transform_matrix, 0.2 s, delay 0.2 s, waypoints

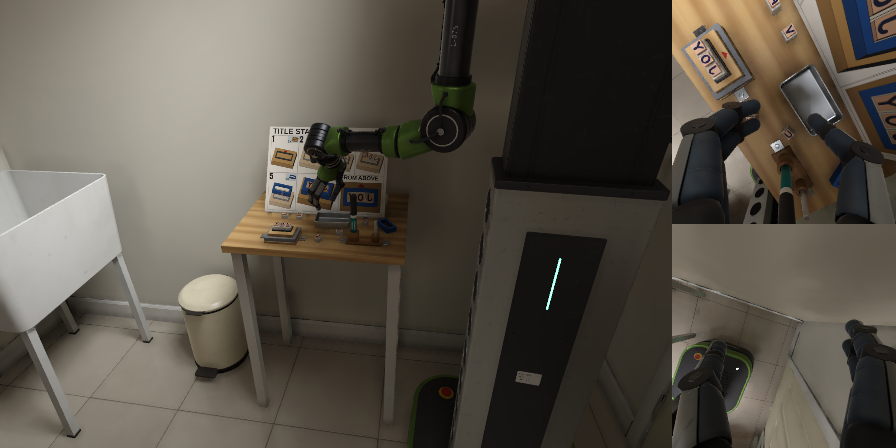R 547 -222 164, 34 0 -94, 47 -87 17, 126, tips 0 -75 146, 12 74 147, -12 74 147. L 249 559 108, 12 26 -96, 86 -51 -3, 52, tips 0 35 146, 12 -34 147, -12 -34 146. Base. Camera -856 204 652, 84 25 -48, 26 -96 -3
right matrix: 0.815 0.467 0.343 0.547 0.499 -0.867 -0.003 -0.222 0.296 0.174 -0.939 0.164; gripper: 0.126; thumb: 0.000 -0.075 0.146; index: 0.012 0.074 0.147; middle: -0.012 0.074 0.147
left matrix: 0.495 0.860 0.121 0.249 0.819 -0.509 0.264 0.559 0.289 -0.032 -0.957 0.108; gripper: 0.052; thumb: 0.000 0.035 0.146; index: 0.012 -0.034 0.147; middle: -0.012 -0.034 0.146
base: 0.000 0.000 0.000

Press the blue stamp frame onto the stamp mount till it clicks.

right matrix: 0.814 0.468 0.344 0.547 0.498 -0.867 -0.001 -0.221 0.298 0.172 -0.939 0.165
left matrix: 0.697 0.709 0.108 0.296 0.698 -0.705 0.126 0.439 0.165 -0.012 -0.986 0.101
base: -0.001 0.000 0.000
